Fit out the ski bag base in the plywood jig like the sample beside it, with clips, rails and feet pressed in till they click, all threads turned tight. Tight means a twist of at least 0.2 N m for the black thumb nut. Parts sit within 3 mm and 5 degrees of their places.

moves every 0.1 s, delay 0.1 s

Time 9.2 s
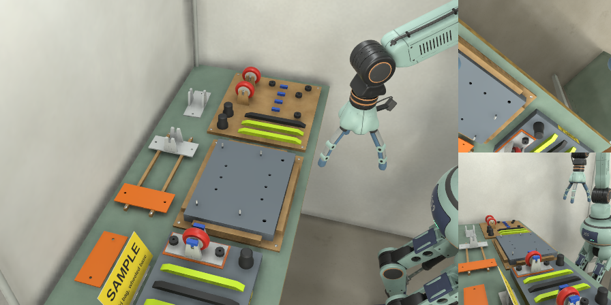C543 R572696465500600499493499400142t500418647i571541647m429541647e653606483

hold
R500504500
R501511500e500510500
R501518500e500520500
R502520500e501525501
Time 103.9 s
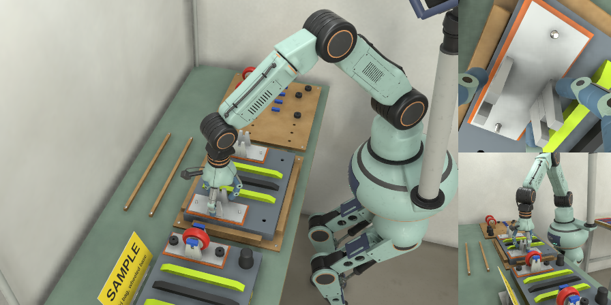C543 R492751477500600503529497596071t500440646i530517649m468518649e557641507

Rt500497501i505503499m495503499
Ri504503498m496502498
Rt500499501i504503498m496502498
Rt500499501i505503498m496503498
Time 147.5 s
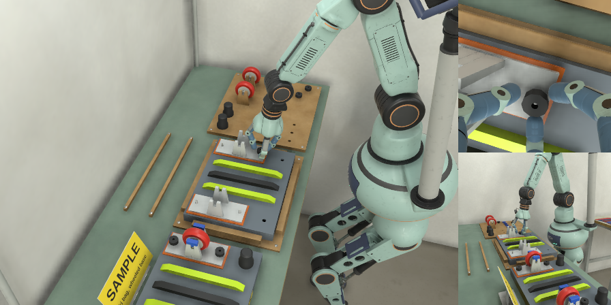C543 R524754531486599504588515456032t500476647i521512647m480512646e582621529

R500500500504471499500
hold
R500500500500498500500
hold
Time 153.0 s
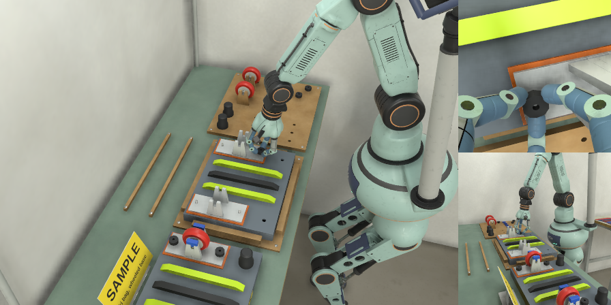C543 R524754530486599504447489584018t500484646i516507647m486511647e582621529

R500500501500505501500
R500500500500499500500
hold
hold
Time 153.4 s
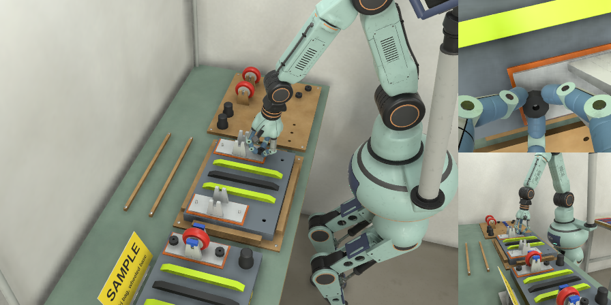C543 R524754530487599504448490585018t500484646i516507647m485511647e582621529

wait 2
Rt501508496i482498491m512485491
Rt500502499i495500498m503496498
Rt500498500i501501500m499501500
Rt500497500i503503500m497501500
Rt500494500i504504500m494502500
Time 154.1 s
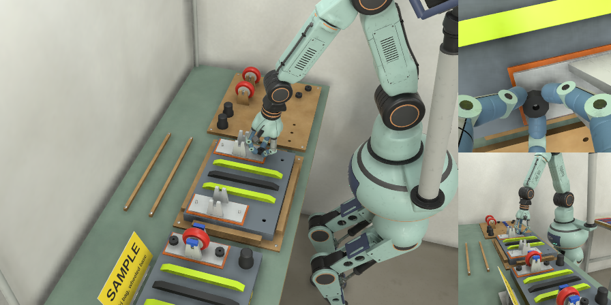C543 R524754530487599504448490585021t500483646i518507647m485512647e582621529

Rt500494500i504505500m494501500
Ri502503500m497500500
Rm499499500
hold
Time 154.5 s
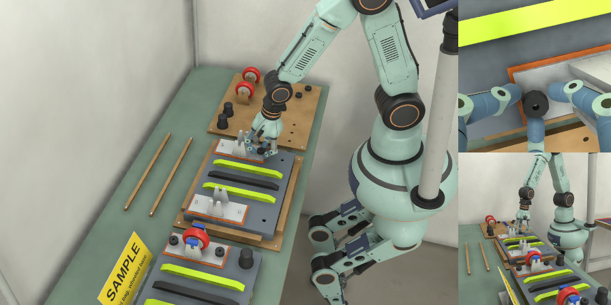C543 R524754530487599504448490585033t500476646i521512647m479513647e582621529

Rm500499500
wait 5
R500501500
hold
hold
R500494500t500499500i501501500m499500500
R500488500
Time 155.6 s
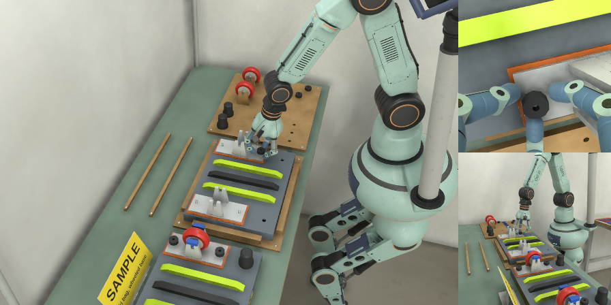C543 R524755530487599504448490585033t500476646i521512647m479512647e581621529

R500482500
R500481501
R500485501
R501491503500498500500
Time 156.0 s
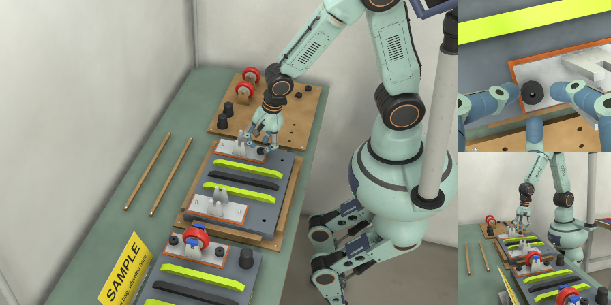C543 R524748530487599504448490585035t500475646i522512647m478512647e587619529

R505491511501492500500
R510490521501485499500
R516490534501476499500
R520492546501467499500
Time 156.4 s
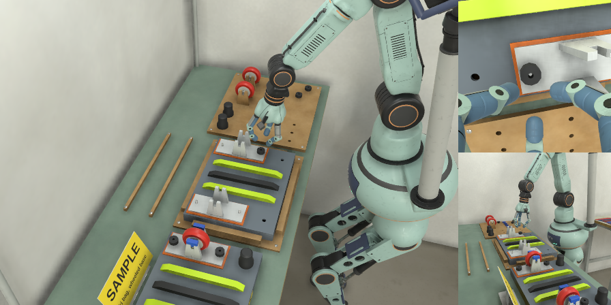C543 R526743535486599503438489578035t500475646i522512647m478512647e593617530

R523496552502463500500
R524498553502462500500
R524500552502461499500
R523502551502462499500
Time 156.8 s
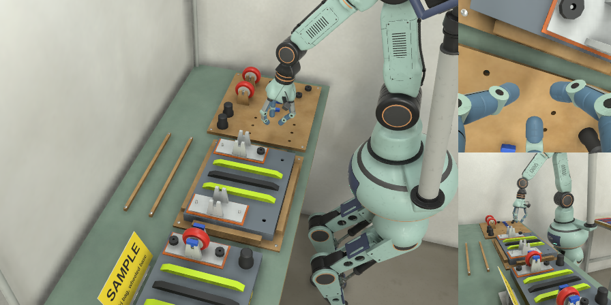C543 R535741556486599497408488536035t500475646i522512647m478512647e598616533

R523504552502462500500
R524505553502462501500
R523506552502462500500
R523507551502463500500
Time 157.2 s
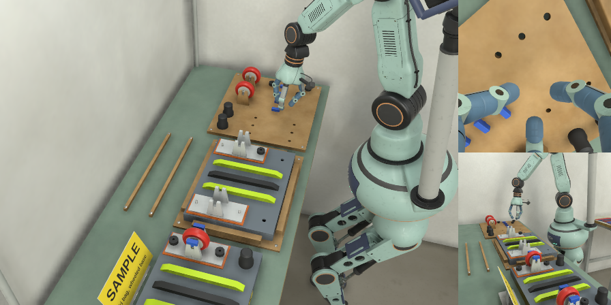C543 R545742579487599492403486480035t500475646i522512647m478512647e594617540

R523508551502463501500
R523510552502462501500
R522513551502463501500
R522515549501464501500
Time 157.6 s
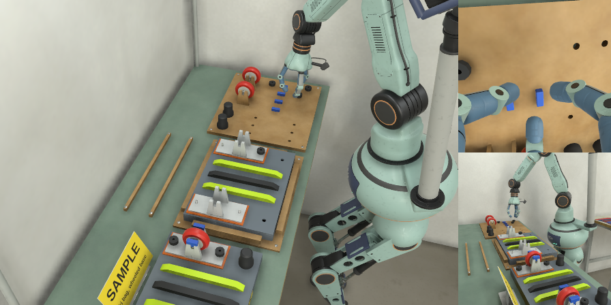C543 R555745601491599488429485431035t500475646i522512647m478512647e589622554

R517516539501471500500
R511516526501481500500
R506512513501490500500
R502508505501496500500
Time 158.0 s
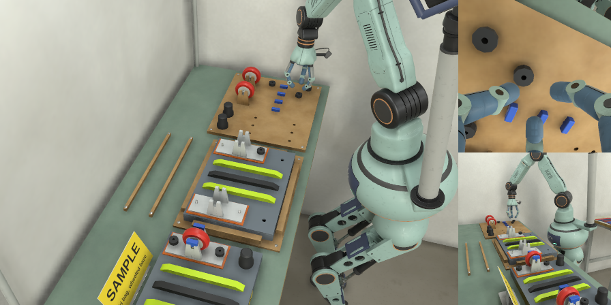C543 R563752618495599486464485408035t500475646i522512647m478512647e587629569

R500508501
R500509500
R500507500
hold
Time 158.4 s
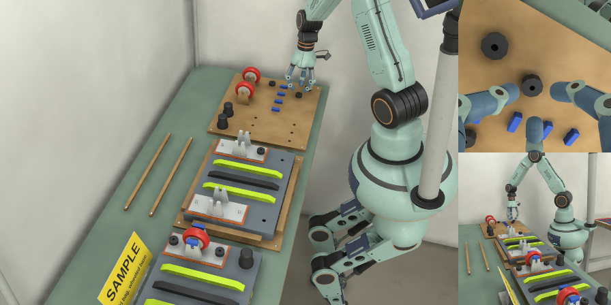C543 R564755620496599486467486407035t500475646i522512647m478512647e586631572

hold
hold
R500510499
R500520499
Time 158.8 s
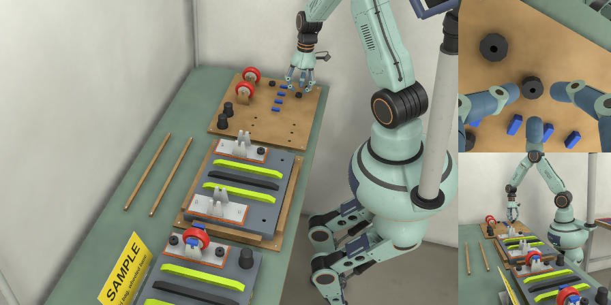C543 R563756620496599487467486407035t500475646i522512647m478512647e586631572

R500518500500499499500
R501510500
hold
R500501500
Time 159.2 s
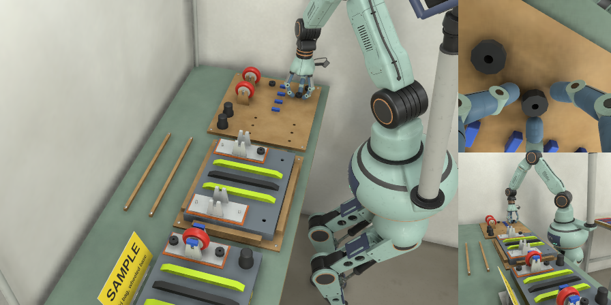C543 R564763619497599486468486406035t500475646i522512647m478512647e584634575

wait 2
Rt500504501i495497500m505497500
hold
Rt500504501i495497500m505497500
Rt500505500i495497500m505497500
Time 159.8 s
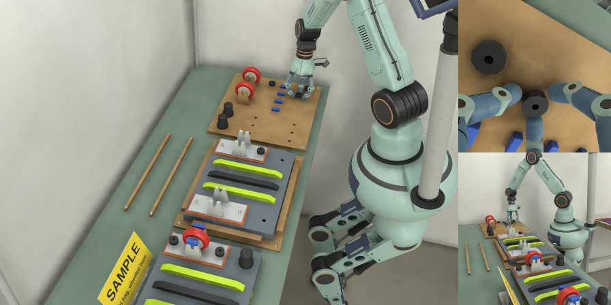C543 R564763619497599487468486406028t500478647i519511647m481511647e584634575

Rt500506500i495497500m505497500
Rt500502499i497499499m502499499
Rt500507496i490495494m510495494
Rt500513493i483490489m517490489
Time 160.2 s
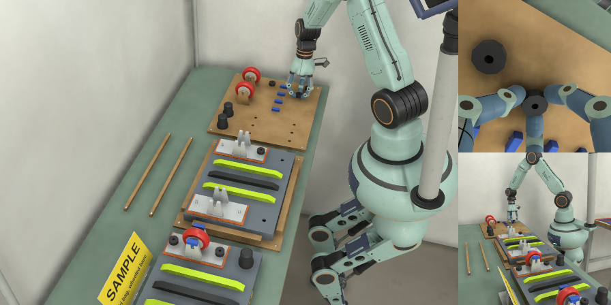C543 R564763619497599487468486406022t500481648i517509648m484509648e584634575

R500500500t500517492i479488487m521488487
R500496500t500516492
R500492499i481489488
R499490498m519488488
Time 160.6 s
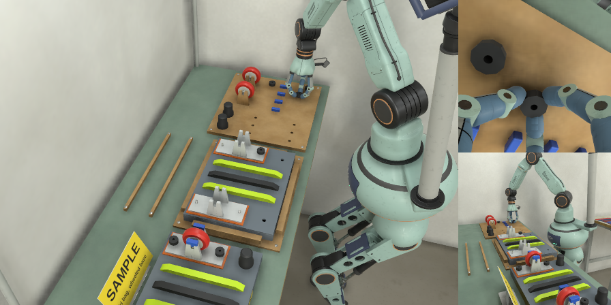C543 R564762619497599486468486406019t500482646i515509646m485509646e584634575

R496489496500498500500
R487483486500492500500
R477477475500485500500
R469475465500480500500
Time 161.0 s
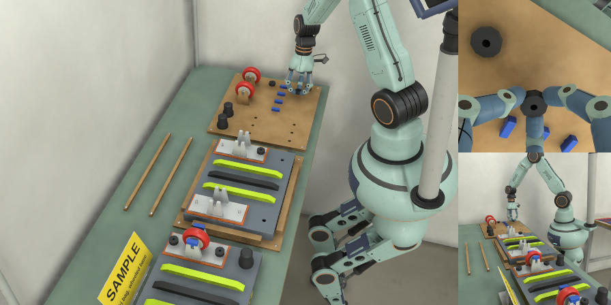C543 R561757616497599486473486405019t500482646i515509646m485509646e584631570

R463477459500476500500
R461480458499475500500
R460482457499474500500
R459485456499474501500
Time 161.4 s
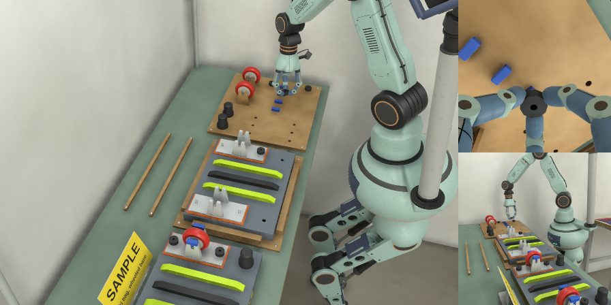C543 R546747600502599487506487401019t500482646i515509646m485509646e582626557

R459486455499474501500
R460488456499474500500
R459490456499474501500
R458492454499475501500
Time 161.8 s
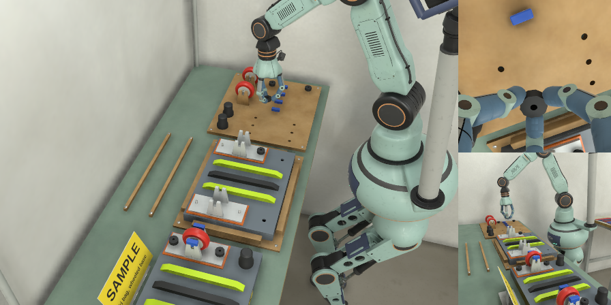C543 R529740580507599489544486411019t500482646i515509646m485509646e579624547

R459493454499475500500
R458496454499476500500
R458499455499477501500i482488489
R459504455499477501500
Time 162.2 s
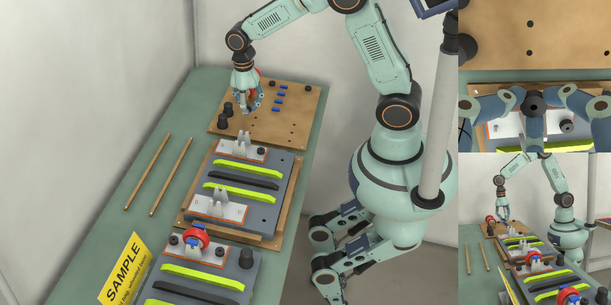C543 R511737560511599492574486434019t500482646i515509646m485509646e572627541

R461509457499479501500
R471515468499485501500
R481517480500491501500
R491515490500496500500
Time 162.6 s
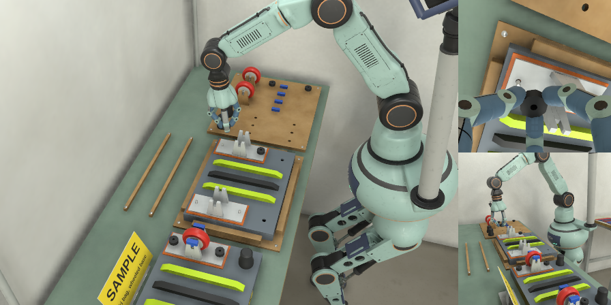C543 R495741542513599495590486460019t500482646i515508646m485509646e561634535

R496512496499498500500
R499513499
R500512500m518487489
R501508500
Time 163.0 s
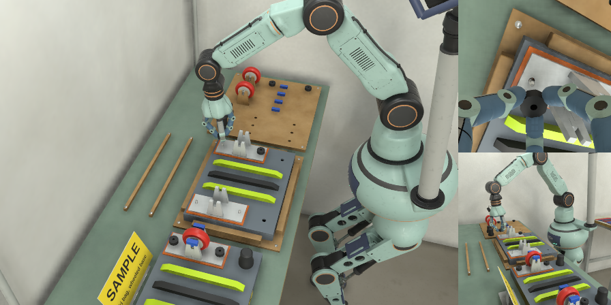C543 R492747539513599495592486464019t500482646i515508646m485509646e557638535

R501503500500500501500
hold
R500499501
hold
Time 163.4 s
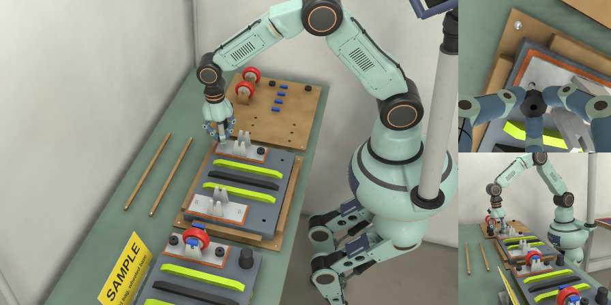C543 R493749539513599495592487464019t500482646i515508646m485508646e556638535

hold
R501501500501500501500
R502502500501500503500
R502503501501501503500
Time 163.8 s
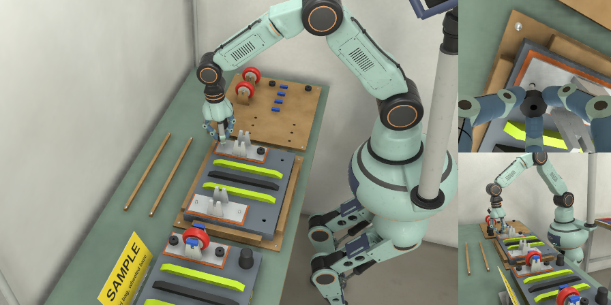C543 R493749539512599496592487464019t500482646i515508646m485508646e557638535

R501504501
R500505500
R500505500
R500505500
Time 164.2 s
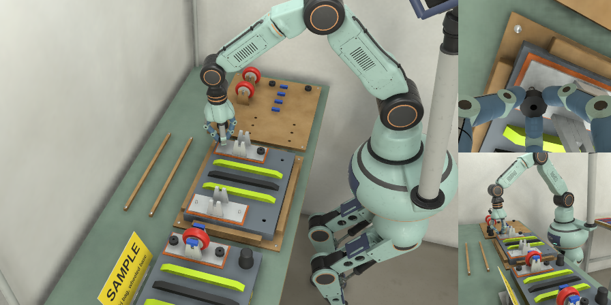C543 R493751540509600496592490463019t500482646i515508646m485508646e557638535

R500505500
R500504500
R500503500
R500502500
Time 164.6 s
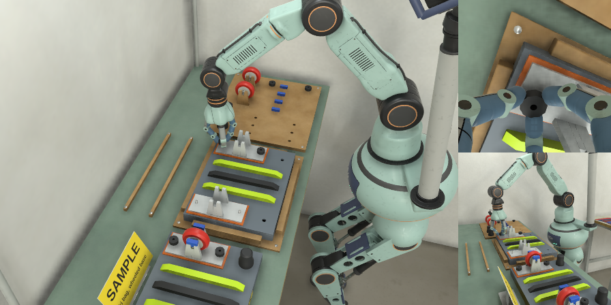C543 R493753540509599496592490463019t500482646i515508646m485508646e556639535

hold
hold
R500500500502516500500
R500500500504534499500
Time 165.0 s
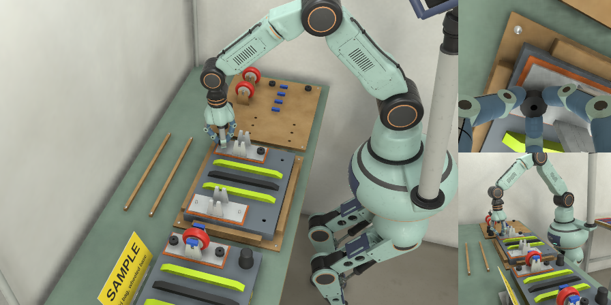C543 R493753539509600496592490463019t500482646i515508646m485508646e556639535

R500500500505547498500
R500500500505553498500
R499500500505556498500
R499500500505558498500t500517491i482489489
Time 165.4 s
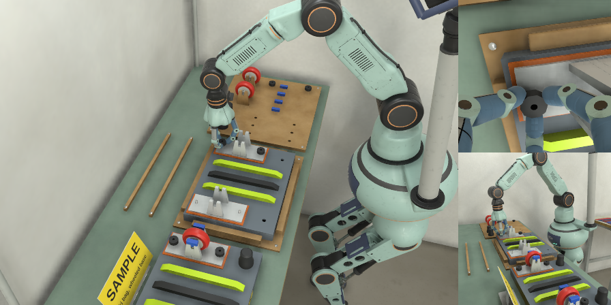C543 R493753539509600497551492414019t500482646i515508646m485509646e556639535

R499500500506558498500
R500500500506557498500
R500500500506557498500
R500500501506558498500
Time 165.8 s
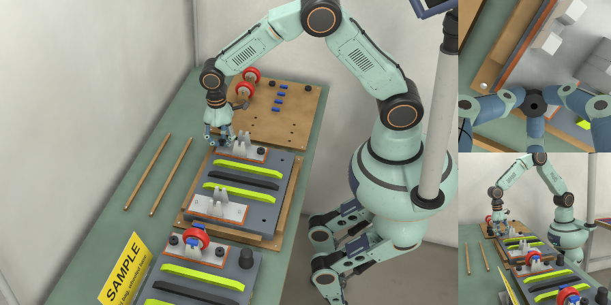C543 R493753539509599496468500405019t500482646i516508646m486509645e556639535

R500500501506557498500m516486490
R500500501505557498500
R500500501505557498500
R500500500506557498500
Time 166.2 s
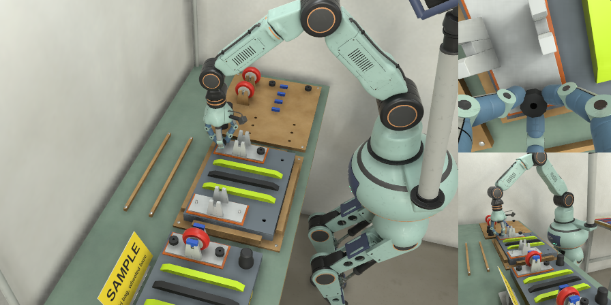C543 R492753539509599496407507465019t500482646i516507646m487509645e556639535

R500500500506557498500i481491490m514486491
R500500501505557498500
R500500501505558498500
R501500501506557498500
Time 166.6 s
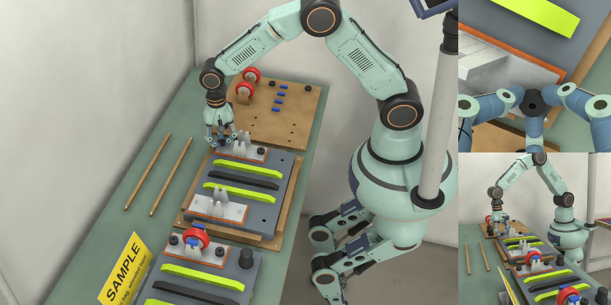C543 R492754540509600496413510548019t500481647i515507646m486508646e556639535

R501500500506558498500
R501500500505557498500
R501500500505558498500t500519490i483491491m517487489
R501500500505557498500
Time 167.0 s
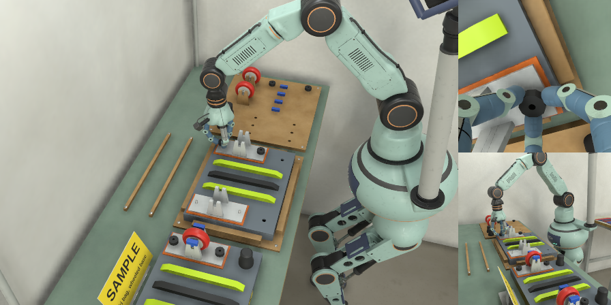C543 R492754540509600496480505598019t500481647i514508645m485507646e556639535

R501500500506557498500
R501500500506557498500
R501500500505557498500
R501500500505556498500i484489491
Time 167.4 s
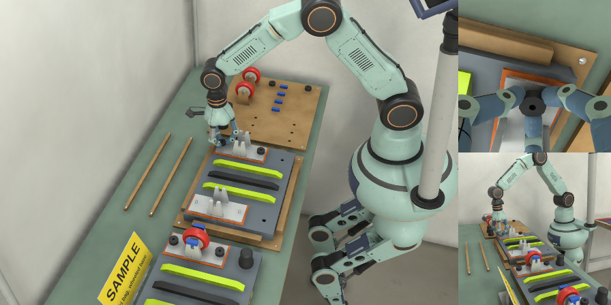C543 R493754540509600497562497579019t500481646i514508645m484507646e556639535

R500500500504547498500
R500500500504536499500
R500500500502521499500
hold
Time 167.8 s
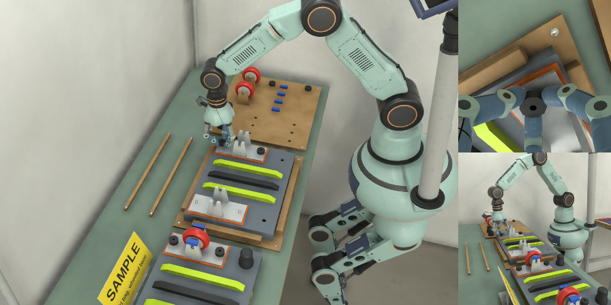C543 R493754540509600497598492519019t500482646i515508646m484508647e556639535

R500500500500501500500
hold
hold
Rt500513494i488492494m514490492
